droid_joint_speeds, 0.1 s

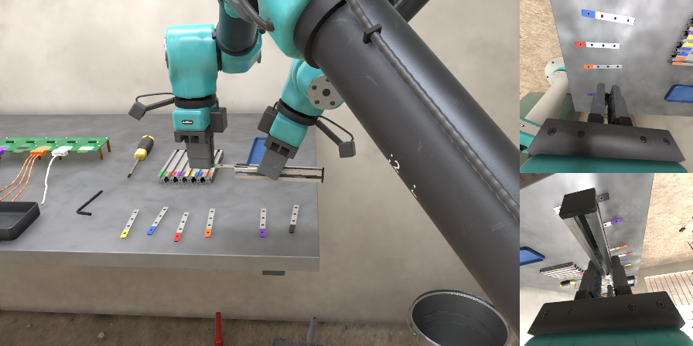R joints -25 43 108 -34 17 12, 645 25 120, 31 29 -91, -68 73 0, 20. L joints -16 52 76 -22 60 -109, 737 109 126, 0 -1 -100, 68 -74 0, 9. Camera 38 476 463, 74 -52 -42, -59 -81 -4

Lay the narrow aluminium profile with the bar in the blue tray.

[0.00, -0.01, 0.01, 0.00, 0.00, 0.00, 1.00, -0.08, -0.09, 0.27, -0.02, -0.14, 0.15, 1.00]
